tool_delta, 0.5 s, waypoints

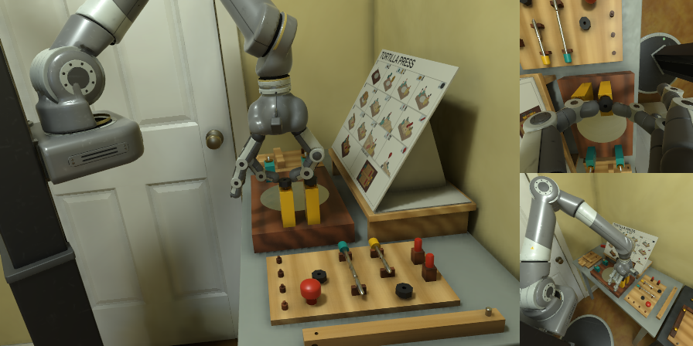R 14 311 746, 0 100 0, -99 0 11, 19, tips 0 -24 157, 30 94 176, 0 19 159, -30 95 176. Base. Camera 461, -4 36 93, 99 11 0

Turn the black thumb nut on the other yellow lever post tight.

R501500499500500384505t500498500i500525485m500504500r500525485 B500500500
